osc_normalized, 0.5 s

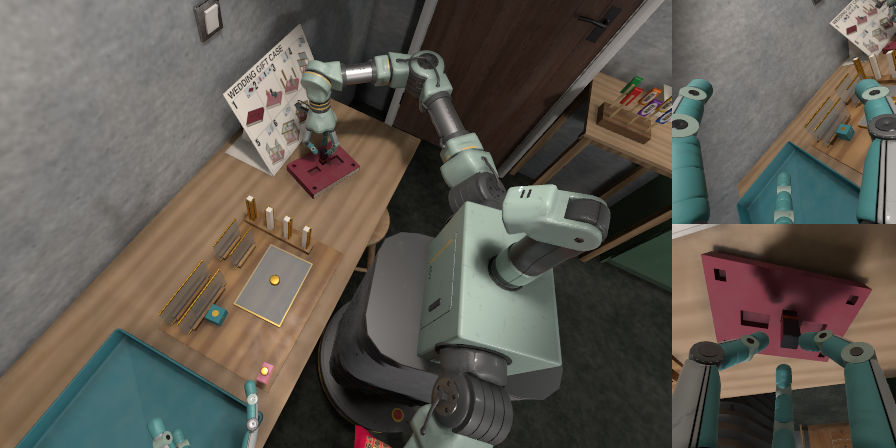R 449 -439 104, -17 7 -98, -81 -57 10, 36, tips 0 -26 147, 22 13 146, -23 13 147. L 458 336 322, 68 -73 -7, -73 -68 -10, 142, tips 0 82 147, 71 -41 147, -71 -41 147. Camera 332 302 928, 1 -50 -86, -96 -24 13

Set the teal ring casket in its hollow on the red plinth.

[0.124, 0.615, 0.265, -0.014, -0.091, 0.081, 0.18, 0.000, -0.069, 0.000, 0.058, 0.035, 0.006, -0.063, 0.039, 0.000, 0.001, 0.002, -0.001, 0.000, 0.000, 0.000, -1.00, 0.000, 0.000, 0.000, 0.000, 0.000, 0.000, 0.000, 0.000, 0.000]
